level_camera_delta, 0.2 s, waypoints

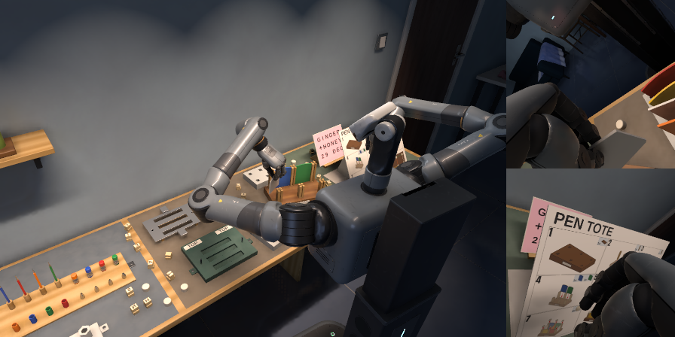R 507 770 1264, 1 100 -1, 11 1 99, 15, tips 17 31 124, 25 63 125, 6 62 125, -13 41 66. L 103 808 1115, 17 95 25, -83 0 56, 0, tips 16 -37 123, 24 -52 124, 6 -52 124, -13 -42 57. Base. Camera 1012, 1 57 82, 100 -2 0

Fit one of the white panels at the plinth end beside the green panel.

R500500500500500500501t500500500i500500500m500500500r500500500 L537492528501484499500t503476490i499513494m500511494r500500500 B500500500
